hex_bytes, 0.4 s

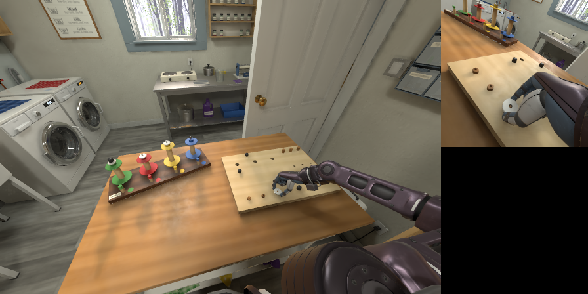R 229 510 346, -30 94 -18, -57 -3 82, 14, tips 13 20 105, 12 55 106, 5 36 56, -8 33 51, -18 33 46. Base. Head -32 39. Camera 550, 0 63 77, 100 0 0

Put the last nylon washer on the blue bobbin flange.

8E78EC6A9800800800FFF80080080080080080080180D7F680280B7E67FB80C7F5800800800800800
